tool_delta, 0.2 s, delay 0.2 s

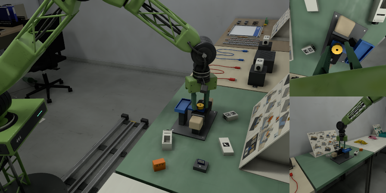R 188 548 859, 0 100 0, -98 0 -19, 39. Base. Camera 648, -3 49 87, 100 6 0

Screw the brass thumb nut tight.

R500500500500500426500 B500500500
